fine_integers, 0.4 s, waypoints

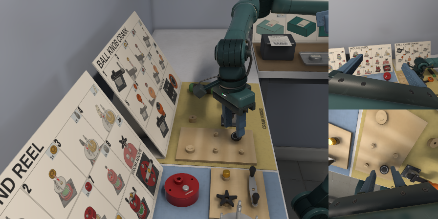R 492 -108 54, -10 0 -100, 24 -97 -2, 42. L 498 167 409, 85 -47 -24, -52 -82 -24, 110. Camera 799 538 546, -16 -84 -52, -97 22 -5
49185,-10776,5390,-31030,-3870,1514,4185,49755,16666,40913,21910,-8683,18254,11000

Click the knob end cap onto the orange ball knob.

48934,-11037,3185,-31062,-3845,1610,4185,49771,16669,40919,21908,-8685,18253,11000
